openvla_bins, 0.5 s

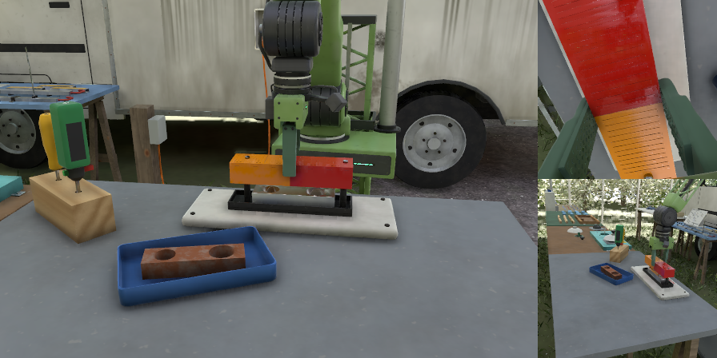R 41 -20 862, 1 93 36, -16 35 -92, 54. Base. Camera 383, -1 -94 -35

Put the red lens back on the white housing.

128 139 132 128 128 128 107 128 128 128
